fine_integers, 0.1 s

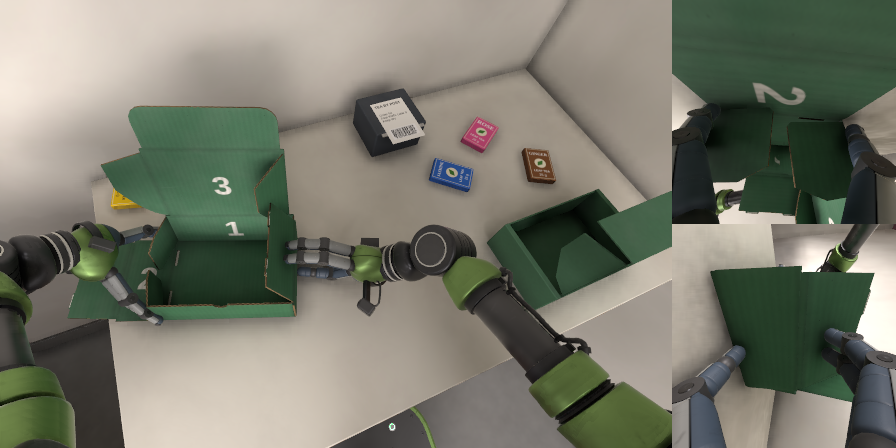R 471 44 65, 33 93 -14, -2 15 99, 86, tips 0 -52 145, 12 52 146, -12 50 147. L 533 274 21, -17 -65 -75, 97 -24 -1, 126, tips 0 78 144, 12 -76 145, -12 -88 139. Base. Camera 245 84 636, 44 -19 -88, -28 -96 6
47072,4353,6515,2945,21640,18624,8579,0,-5218,14498,1151,5158,14648,-1152,4984,14688,53257,27413,2088,20365,15971,-7854,12610,0,7809,14377,1152,-7556,14544,-1151,-8814,13885,0,0,0

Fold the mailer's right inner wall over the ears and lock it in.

47092,4646,6442,2959,21662,18618,7089,0,-5039,14600,1151,4718,14720,-1152,4986,14693,53203,27182,1860,20285,15969,-7783,12603,0,7335,14587,1151,-7223,14693,-1151,-7909,14386,1,-1,3
